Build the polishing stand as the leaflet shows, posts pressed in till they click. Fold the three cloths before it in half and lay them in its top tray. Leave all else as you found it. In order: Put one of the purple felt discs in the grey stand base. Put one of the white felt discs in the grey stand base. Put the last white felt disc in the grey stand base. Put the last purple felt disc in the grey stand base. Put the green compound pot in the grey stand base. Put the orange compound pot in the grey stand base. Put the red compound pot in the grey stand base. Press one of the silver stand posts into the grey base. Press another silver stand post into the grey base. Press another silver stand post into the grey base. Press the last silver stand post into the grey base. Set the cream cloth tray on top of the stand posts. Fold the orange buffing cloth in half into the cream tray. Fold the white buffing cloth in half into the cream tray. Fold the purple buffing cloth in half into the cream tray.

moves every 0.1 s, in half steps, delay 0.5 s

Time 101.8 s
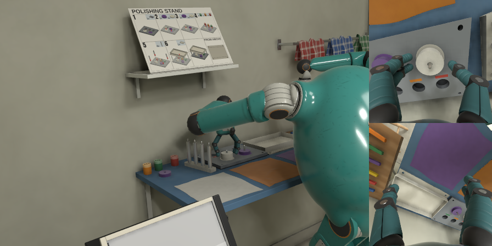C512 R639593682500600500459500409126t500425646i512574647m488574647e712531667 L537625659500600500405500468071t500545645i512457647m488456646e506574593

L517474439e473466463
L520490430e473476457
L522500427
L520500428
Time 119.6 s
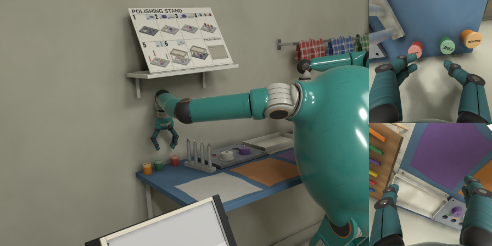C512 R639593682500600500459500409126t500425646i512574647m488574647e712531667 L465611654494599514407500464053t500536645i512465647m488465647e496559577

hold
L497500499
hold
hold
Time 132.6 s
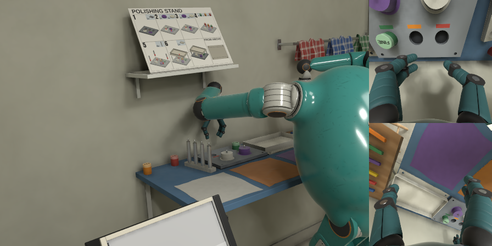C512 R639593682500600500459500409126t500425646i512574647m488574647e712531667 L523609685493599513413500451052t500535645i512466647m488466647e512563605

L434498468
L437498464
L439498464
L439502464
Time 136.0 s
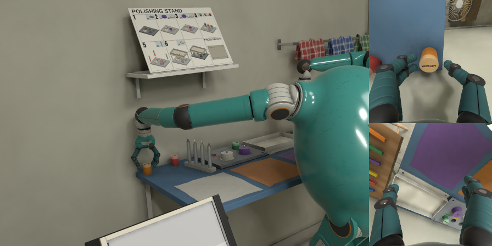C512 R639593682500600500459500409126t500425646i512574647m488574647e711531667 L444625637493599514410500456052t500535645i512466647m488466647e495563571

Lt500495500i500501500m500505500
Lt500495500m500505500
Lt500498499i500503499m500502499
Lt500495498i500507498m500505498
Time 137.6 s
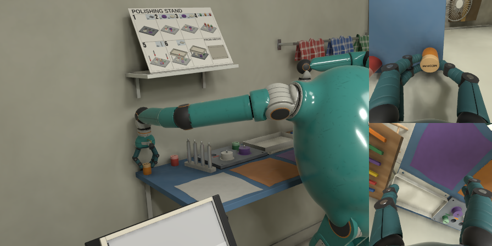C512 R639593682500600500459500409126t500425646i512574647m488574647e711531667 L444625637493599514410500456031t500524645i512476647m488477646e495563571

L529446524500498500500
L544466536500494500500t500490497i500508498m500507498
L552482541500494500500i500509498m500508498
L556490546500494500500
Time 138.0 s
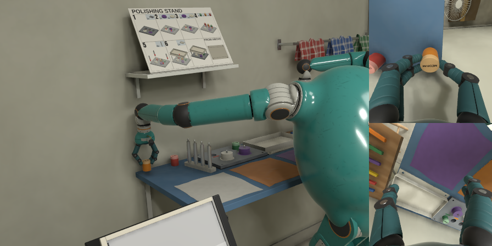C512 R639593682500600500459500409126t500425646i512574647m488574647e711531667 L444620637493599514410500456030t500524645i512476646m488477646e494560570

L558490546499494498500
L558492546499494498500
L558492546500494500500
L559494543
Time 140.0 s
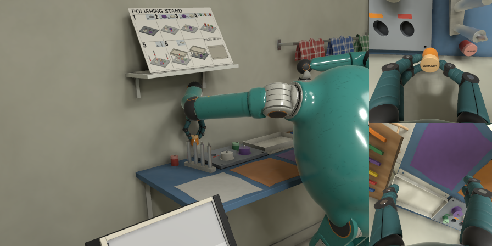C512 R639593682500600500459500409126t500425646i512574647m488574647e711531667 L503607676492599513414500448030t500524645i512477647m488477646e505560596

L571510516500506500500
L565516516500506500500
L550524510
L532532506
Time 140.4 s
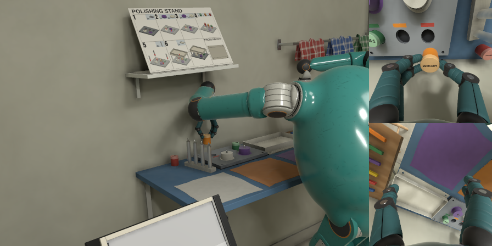C512 R639593682500600500459500409126t500425646i512574647m488574647e711531667 L518608681492599513412500452030t500524645i512477647m488477646e509562601

L513532502
L504524501
L503514501
hold
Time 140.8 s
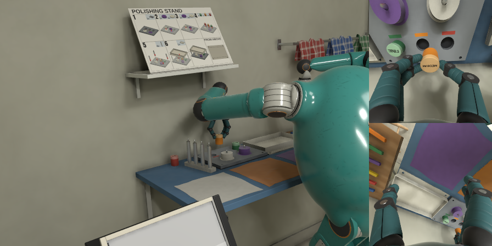C512 R639593682500600500459500409126t500425646i512574647m488574647e711531667 L533611684493599513410500456030t500524645i512477647m488477646e514564607

hold
hold
hold
hold
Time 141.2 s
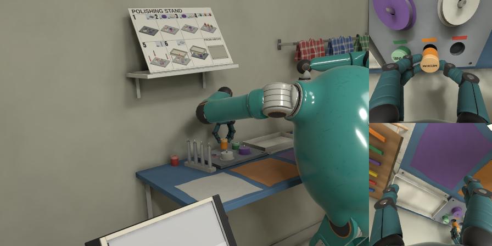C512 R639593682500600500459500409126t500425646i512574647m488574647e711531667 L537617685493599513410500456030t500524645i512477647m488477646e516567608

L497504499
L497508499
L497510499
L499508498
L499508498
L500510500
L500510500
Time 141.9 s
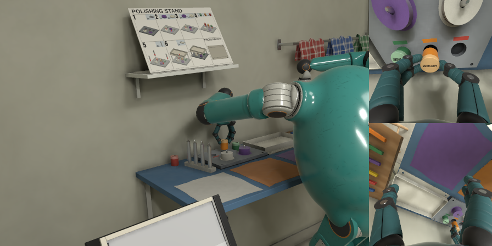C512 R639593682500600500459500409126t500425646i512574647m488574647e712531667 L537618685494599513410500456030t500524645i512477647m488477646e516568608

L500510500
L500510500
L500510500
L500508500
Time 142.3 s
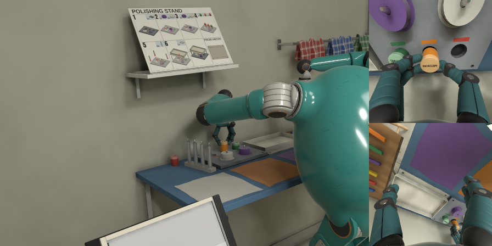C512 R639593682500600500459500409126t500425646i512574647m488574647e712531667 L537620685494599513410500456030t500524645i512477647m488477646e516569608

L500508500
L500510500
L500510500
L500510500
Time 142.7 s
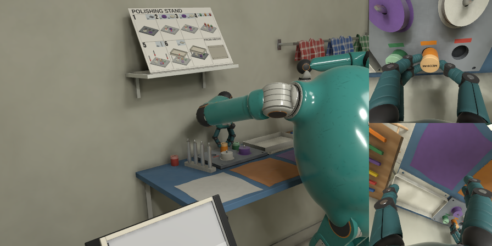C512 R639593682500600500459500409126t500425646i512574647m488574647e712531667 L537622685494599513410500456030t500524645i512477647m488477646e516570607

L500508500
hold
hold
Lt500495499i500504499m500504499
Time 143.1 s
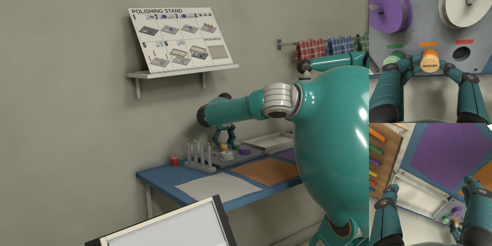C512 R639593682500600500459500409126t500425646i512574647m488574647e712531667 L537624685494599513410500456030t500524645i512477647m488477646e516571607

L501504497t500501500i500501500m500501500
Lt500502500i500498500m500498500
Lt500502500i500497500m500497500
Lt500503500i500496500m500496500
L500502500t500508500i500492500m500491500
Li500492500m500491500
Lt500506500
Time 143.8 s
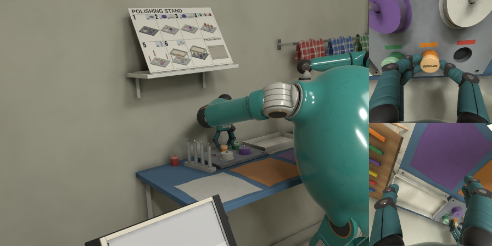C512 R639593682500600500459500409126t500425646i512574647m488574647e711531667 L537625685493599514410500456031t500525645i512476647m488477646e516571607

Lm500497500
hold
hold
hold
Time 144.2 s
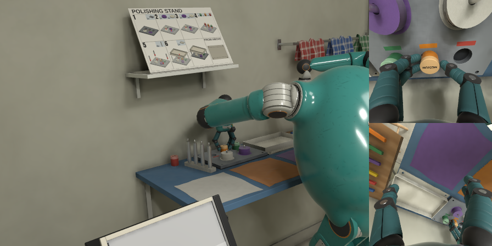C512 R639593682500600500459500409126t500425646i512574647m488574647e711531667 L537626685494599513410500456040t500529645i512472647m488472647e516572607

L500492500
L500482500
L500468500
L496458499
L482452498
L466454495500498500500
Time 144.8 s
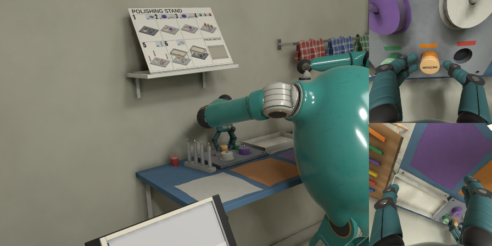C512 R639593682500600500459500409126t500425646i512574647m488574647e711531667 L537626685494599513410500456052t500535645i512466647m488466647e516572607

L453468491500496500500
L441480488500494500500
L437490488500494500500
L435490488500494500500
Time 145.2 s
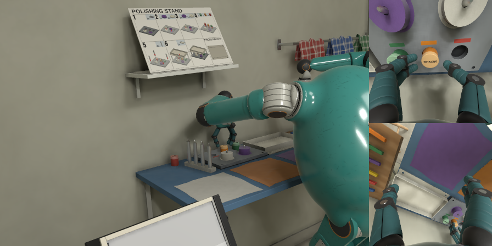C512 R639593682500600500459500409126t500425646i512574647m488574647e712531667 L536620685494599513410500456052t500535645i512466647m488466647e516569607

L434490486
L434490486500496500500
L436492486500494500500
L437494483501494502500
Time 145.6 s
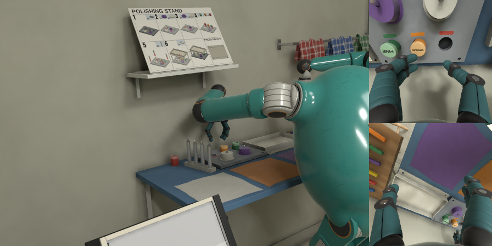C512 R639593682500600500459500409126t500425646i512574647m488574647e712531667 L525612682493599513412500453052t500535645i512466647m488466647e511564603

L440496478
L440498474500498500500
L441500469
L442504467
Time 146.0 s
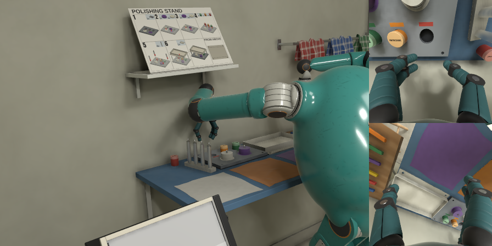C512 R639593682500600500459500409126t500425646i512574647m488574647e712531667 L511610680493599513413500450052t500535645i512466647m488466647e507562598

L444504466
L444502466
L443502464
L444504466
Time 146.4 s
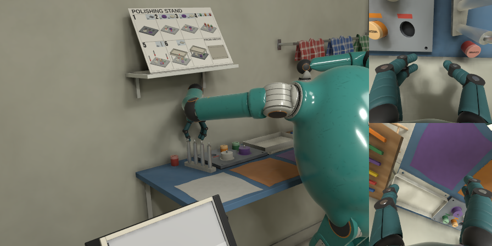C512 R639593682500600500459500409126t500425646i512574647m488574647e712531667 L500609676492599513415500448052t500535645i512466647m488466647e504561594

L447516467
L455528473
L473544482
L489552493
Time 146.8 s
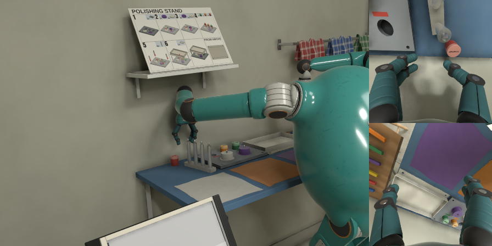C512 R639593682500600500459500409126t500425646i512574647m488574647e712531667 L487609668492599513415500448052t500535645i512466647m488466647e500560587

L497552499
L500540500
L500528500
L500518500
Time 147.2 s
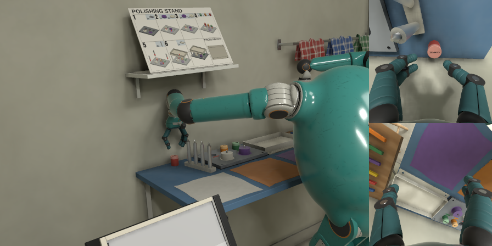C512 R639593682500600500459500409126t500425646i512574647m488574647e712531667 L476613661492599513415500448052t500535645i512466647m488466647e498560582

hold
hold
L500500500
hold
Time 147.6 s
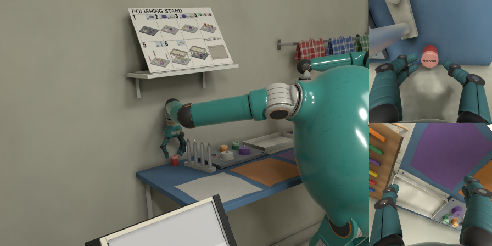C512 R639593682500600500459500409126t500425646i512574647m488574647e712531667 L475623660492599513415500448052t500535645i512466647m488466647e498564581

Lt500496500i500504500m500504500
Lt500495500i500505500m500505500
Li500505500m500505500
Lt500495500i500505500m500505500
Lt500495500i500505500m500505500
Li500505500m500505500
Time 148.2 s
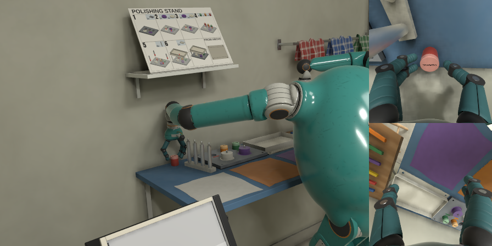C512 R639593682500600500459500409126t500425646i512574647m488574647e711531667 L475625660492599513415500448052t500535645i512466647m488466647e498565581

Lt500496500i500505500m500505500
Lt500496500i500505500m500505500
Lt500496500i500501500m500505500
Lt500499500i500502500m500501500
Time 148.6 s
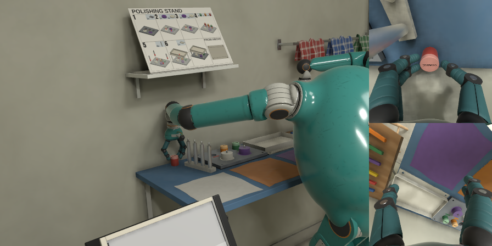C512 R639593682500600500459500409126t500425646i512574647m488574647e711531667 L475625660492599513415500448040t500529645i512472647m488472647e498565581

Lt500495499i500505499m500503499
Lt500491497i500508498m500506498
Lt500489496i500510497m500508497
hold
Lt500489497i500511497m500509498
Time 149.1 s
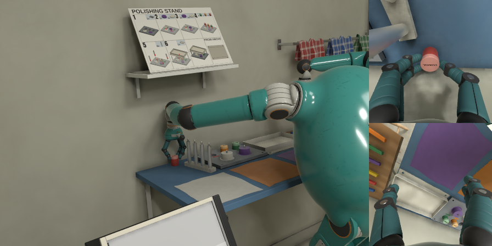C512 R639593682500600500459500409126t500425646i512574647m488574647e711531667 L475625660492599513415500448032t500525646i512475647m488477647e498565581

Li500510497
hold
hold
L500492500
L500482500
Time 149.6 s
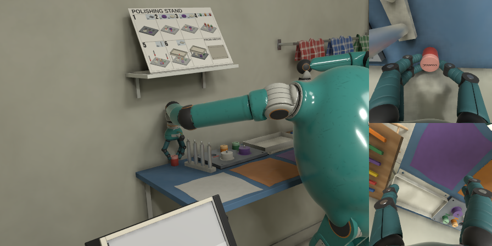C512 R639593682500600500459500409126t500425646i512574647m488574647e711531667 L475625660492599513415500448030t500524645i512476647m488478646e498565581

L500466500
L503456501
L516450509
L530454519
L546470529
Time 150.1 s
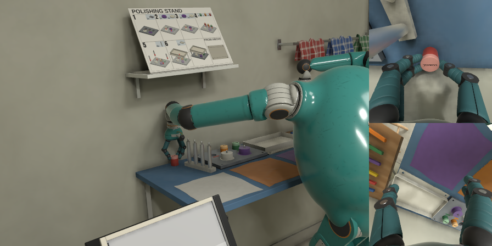C512 R639593682500600500459500409126t500425646i512574647m488574647e712531667 L475625660492599513415500448030t500524645i512477647m488478647e498565581

L556488534
L558498535
L557498536
L558498535
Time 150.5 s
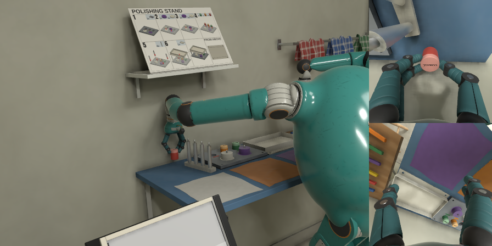C512 R639593682500600500459500409126t500425646i512574647m488574647e711530667 L476616661492599513415500448030t500524645i512477647m488478647e498562581

L560498533
L561498530
L563498525500502500500
L565500512500506500500
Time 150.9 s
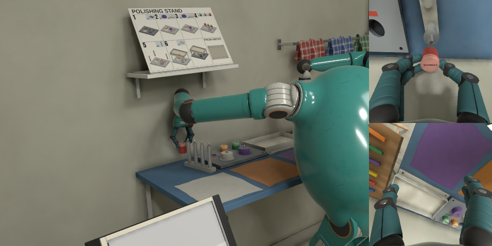C512 R639593682500600500459500409126t500425646i512574647m488574647e711531667 L487612668492599513415500448030t500524645i512477647m488478647e500561587

L568502500500510500500
L565504493499510498500
L560508490499510498500
L546516493500508500500
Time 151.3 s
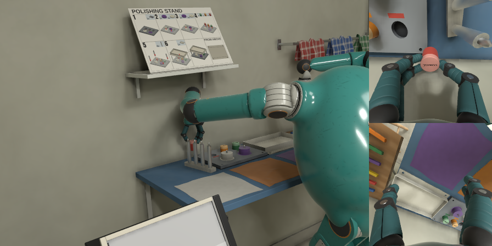C512 R639593682500600500459500409126t500425646i512574647m488574647e711531667 L500612675492599513415500448030t500524645i512477647m488478647e504562594

L528524495
L514522497
L506516500
hold
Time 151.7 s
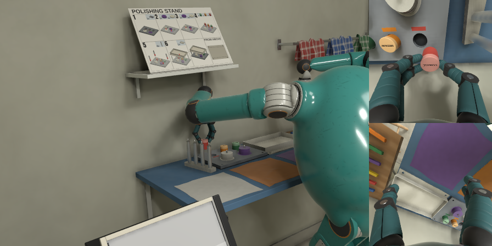C512 R639593682500600500459500409126t500425646i512574647m488574647e711531667 L514612676493599513412500453029t500524645i512477647m488478647e505564596

hold
hold
L498502501
L498506501
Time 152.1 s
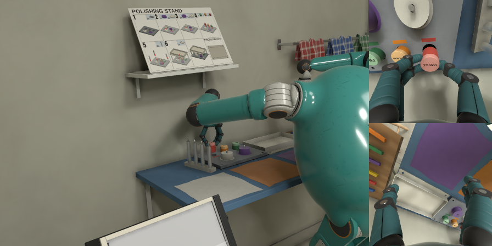C512 R639593682500600500459500409126t500425646i512574647m488574647e711531667 L521617675493599514410500456029t500524645i512477647m488478647e506566596

L499508503
L499510503
L500510500
L500510500
L500508500
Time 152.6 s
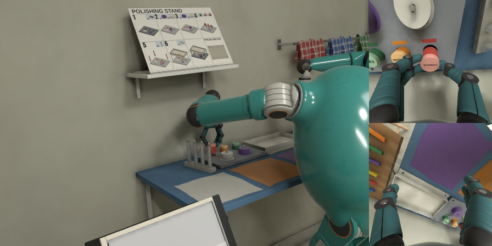C512 R639593682500600500459500409126t500425646i512574647m488574647e712531667 L521618675493599514410500456029t500524645i512477647m488478647e506567596

L500508500
L500508500
L500508500
L500508500
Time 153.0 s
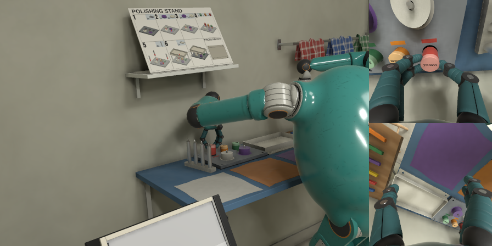C512 R639593682500600500459500409126t500425646i512574647m488574647e712531667 L521620675493599513410500456029t500524645i512477647m488478647e506568596

L500508500
L500510500
L500510500
L500510500
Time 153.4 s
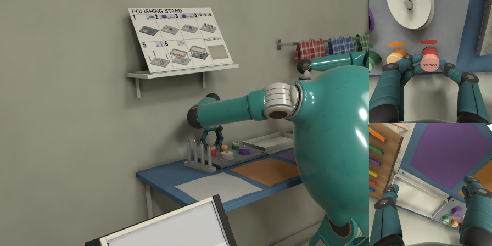C512 R639593682500600500459500409126t500425646i512574647m488574647e712531667 L521622675493599514410500456029t500524645i512477647m488478647e507569596

L500508500
L500508500
L500500500
hold
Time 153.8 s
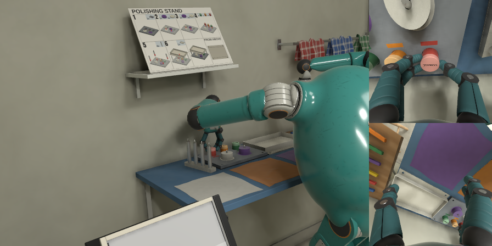C512 R639593682500600500459500409126t500425646i512574647m488574647e711531667 L521624675493599514410500456029t500524645i512477647m488478647e507570596

hold
hold
hold
hold
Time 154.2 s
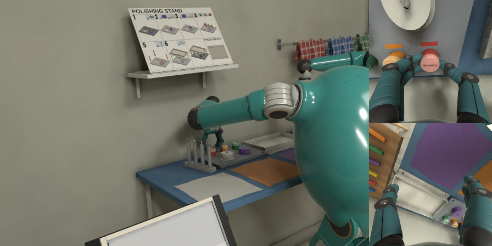C512 R639593682500600500459500409126t500425646i512574647m488574647e712530667 L521625675493599514410500456029t500524645i512477647m488478647e507570596

Lt500494498i500505499m500504499
Lt500501500i500501500m500501500
Lt500502500i500499500m500498500
Lt500502500i500497500m500497500
Lt500503500i500496500m500496500
Lt500508500i500492500m500491500
hold
Lm500494500
hold
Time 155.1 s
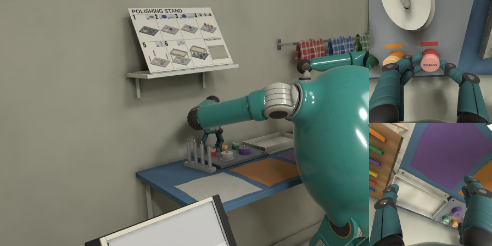C512 R639593682500600500459500409126t500425646i512574647m488574647e711531667 L521625675493599514410500456034t500526645i512475647m488476647e507570596

hold
hold
hold
L500492500
